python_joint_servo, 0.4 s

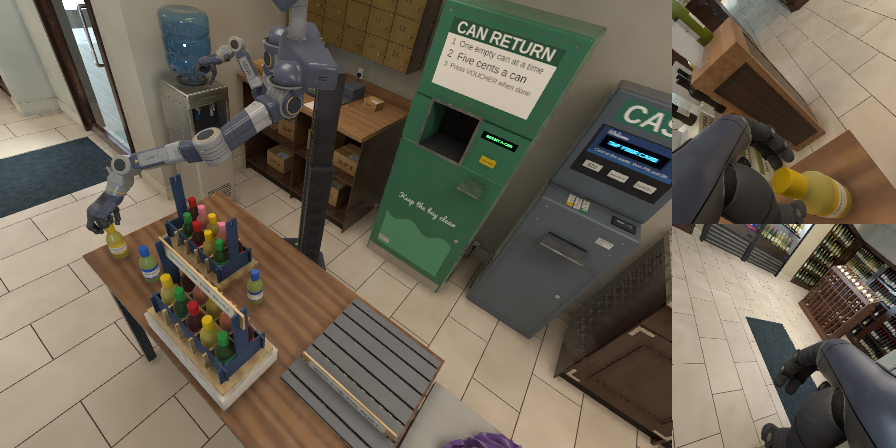R joints 63 27 -16 118 40 -98 -21, 422 -409 346, 24 -1 -97, 97 -4 24, 38, tips 15 20 124, 24 73 125, 7 74 125, -10 40 66, -21 39 60. L joints 33 71 -101 37 50 -47 68, 682 391 131, 0 0 -100, -76 -66 0, 39, tips 14 -20 125, 24 -74 126, 7 -74 125, -10 -40 66, -22 -39 60. Torso joints 786. Base. Camera 185 1314 1013, -24 -70 -67, -97 18 15
right.servo_j([1.099, 0.466, -0.275, 2.056, 0.703, -1.702, -0.374])
right.gripper.move(0.038)
right.move_thumb(0.015, 0.020, 0.124)
right.move_index(0.024, 0.073, 0.125)
right.move_middle(0.007, 0.074, 0.125)
right.move_ring(-0.010, 0.040, 0.066)
right.move_little(-0.021, 0.039, 0.060)
left.servo_j([0.570, 1.238, -1.771, 0.644, 0.875, -0.829, 1.192])
left.gripper.move(0.039)
left.move_thumb(0.014, -0.020, 0.125)
left.move_index(0.024, -0.074, 0.126)
left.move_middle(0.007, -0.074, 0.125)
left.move_ring(-0.010, -0.040, 0.066)
left.move_little(-0.022, -0.039, 0.060)
torso.move(0.786)
base.move(0.000, 0.000, 0.000)

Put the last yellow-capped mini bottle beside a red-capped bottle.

right.gripper.move(0.039)
right.move_middle(0.007, 0.073, 0.125)
left.gripper.move(0.021)
left.move_thumb(0.015, -0.030, 0.125)
left.move_index(0.024, -0.063, 0.126)
left.move_middle(0.007, -0.065, 0.126)
left.move_little(-0.021, -0.039, 0.059)
